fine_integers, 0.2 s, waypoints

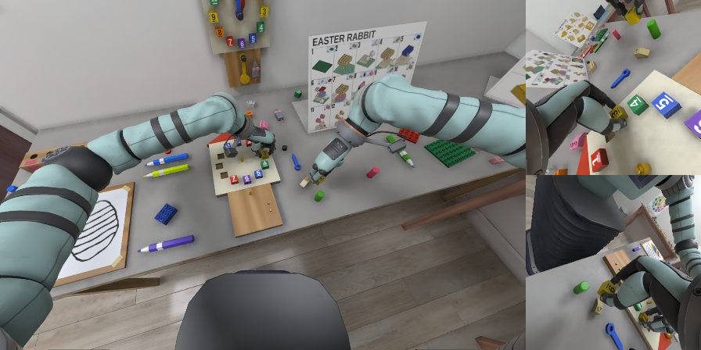R 422 -146 846, 1 -1 -100, -55 84 -1, 9, tips 13 25 104, 13 54 105, 5 38 53. L 538 -7 790, 0 -3 -100, -26 96 -3, 8, tips 13 -25 104, 13 -54 105, 6 -37 53. Base. Head 0 45. Camera 206 -1 1236, 50 0 -87, 0 -100 0
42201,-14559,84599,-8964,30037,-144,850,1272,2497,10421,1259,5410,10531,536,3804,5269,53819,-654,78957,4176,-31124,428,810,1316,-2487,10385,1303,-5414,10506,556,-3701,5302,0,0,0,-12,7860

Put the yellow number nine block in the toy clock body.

42224,-14551,84591,-8964,30042,-137,0,1316,3366,10206,1366,4526,10301,535,3807,5260,53843,-709,78960,4171,-31105,433,0,1418,-2889,10285,1403,-5014,10406,551,-3702,5370,7,-12,2,-31,7864
